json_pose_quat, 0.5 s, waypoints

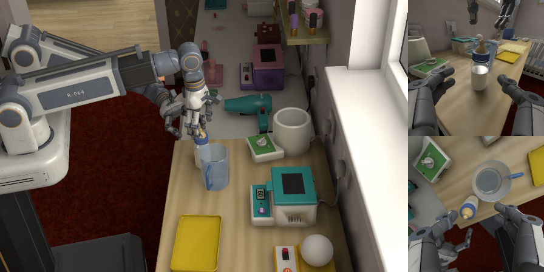R 560 -173 1039, 8 4 -100, -62 -78 -8, 65, tips 0 -42 145, 12 41 146, -12 41 146. L 535 -50 946, 40 -90 -19, -91 -40 -1, 78, tips 0 48 145, 12 -47 146, -12 -47 146. Camera 393 -1410 1930, 11 79 -60, 98 -19 -7
{"right": {"position": [0.560, -0.173, 1.039], "rotation": [0.032, -0.943, 0.331, -0.032], "gripper": 0.065, "thumb": [0.000, -0.042, 0.145], "index": [0.012, 0.041, 0.146], "middle": [-0.012, 0.041, 0.146]}, "left": {"position": [0.535, -0.050, 0.946], "rotation": [0.345, 0.645, -0.422, 0.535], "gripper": 0.078, "thumb": [0.000, 0.048, 0.145], "index": [0.012, -0.047, 0.146], "middle": [-0.012, -0.047, 0.146]}}

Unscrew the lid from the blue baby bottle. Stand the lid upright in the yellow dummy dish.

{"right": {"position": [0.554, -0.131, 1.021], "rotation": [0.000, -0.922, 0.386, 0.004], "gripper": 0.066}, "left": {"position": [0.527, -0.066, 0.918], "rotation": [0.346, 0.642, -0.422, 0.538]}}
